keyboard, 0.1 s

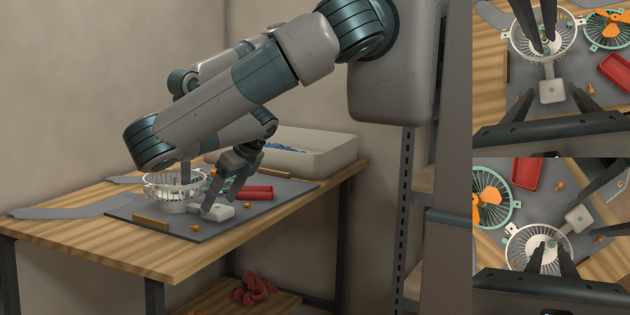R -135 472 1600, -1 100 0, 8 0 -100, 33. L -45 511 1529, -39 87 30, 61 0 79, 90. Base. Camera 569, 0 25 97, 100 0 0

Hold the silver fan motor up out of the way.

R> d5 r9 w10 e8 L> a7 r15 s3 k2 e6 l2 x15
